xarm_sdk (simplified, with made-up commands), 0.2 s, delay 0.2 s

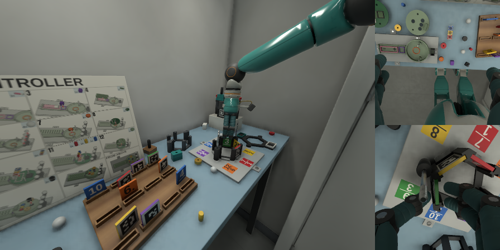R 412 -496 68, -6 10 -99, -50 86 12, 16, tips 0 -17 146, 12 16 146, -12 16 147. L 415 143 322, 0 0 -100, 0 -100 0, 126, tips 0 75 145, 12 -74 147, -12 -74 147. Base. Head -42 21. Camera 177 -62 288, 69 -63 -36, -67 -74 0
right.set_servo_cartesian([412.3, -496.4, 68.5, 173.3, -0.1, -149.4])
right.set_gripper_position(108)
right.move_thumb(0.0, -17.2, 145.6)
right.move_index(11.5, 16.1, 146.1)
right.move_middle(-11.5, 15.9, 146.5)
left.set_servo_cartesian([415.3, 142.6, 321.8, -180.0, 0.0, 0.0])
left.set_gripper_position(850)
left.move_thumb(0.0, 75.1, 145.4)
left.move_index(11.5, -74.0, 146.6)
left.move_middle(-11.5, -74.0, 146.6)
base.move(0.0, 0.0, 0.0)
head.move(-42.0, 21.0)

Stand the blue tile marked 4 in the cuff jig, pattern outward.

right.set_servo_cartesian([412.2, -496.4, 79.4, 173.2, -0.1, -149.4])
right.set_gripper_position(110)
right.move_thumb(0.0, -17.2, 145.7)
right.move_index(11.5, 16.2, 146.0)
right.move_middle(-11.5, 16.1, 146.5)
base.move(-0.2, -0.2, 0.0)
